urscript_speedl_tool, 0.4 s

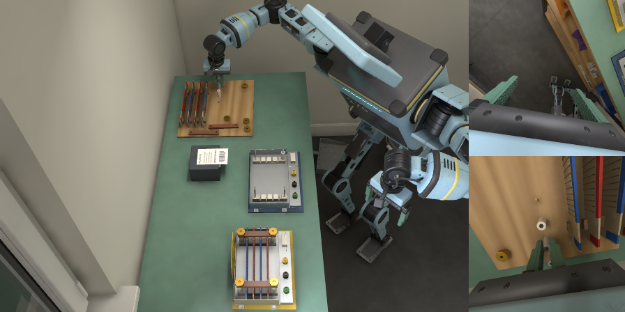R -166 1401 1615, 0 100 0, -100 0 4, 14. L 365 1244 828, 0 100 1, -65 0 76, 110. Base. Camera 1445, -5 76 65, 100 7 0

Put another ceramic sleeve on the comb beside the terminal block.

speedl(in_tool([0.036, -0.013, -0.138, 0.00, 0.00, -0.07]), a=5) # right
rq_move(255) # right
speedl(in_tool([0.000, 0.000, 0.000, 0.00, 0.00, 0.00]), a=5) # left
rq_move(0) # left
set_base([0.000, 0.000, 0.000])
